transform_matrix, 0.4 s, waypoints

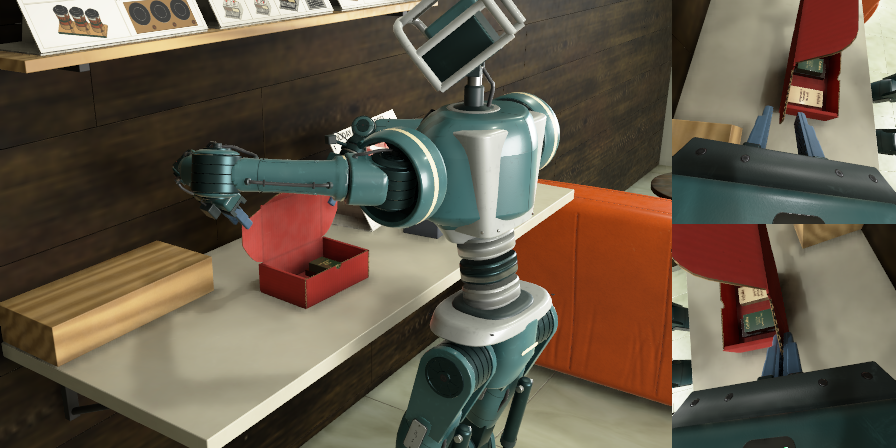R 531 -131 169, 0 64 -77, 100 2 1, 2. L 522 183 201, 4 -65 -76, -100 -1 -4, 32. Base. Camera -819 1331 830, 63 -69 -34, -74 -67 -1
right matrix: -0.028 1.000 -0.004 0.531 0.767 0.024 0.641 -0.131 0.641 0.014 -0.767 0.169; gripper: 0.002
left matrix: -0.019 -0.999 0.039 0.522 -0.759 -0.011 -0.651 0.183 0.651 -0.042 -0.758 0.201; gripper: 0.032
base: 0.000 0.000 0.000

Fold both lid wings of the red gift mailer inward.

right matrix: -0.030 1.000 -0.008 0.530 0.765 0.028 0.644 -0.130 0.644 0.013 -0.765 0.169; gripper: 0.000
left matrix: -0.017 -0.999 0.042 0.524 -0.760 -0.015 -0.650 0.158 0.650 -0.044 -0.759 0.170; gripper: 0.000
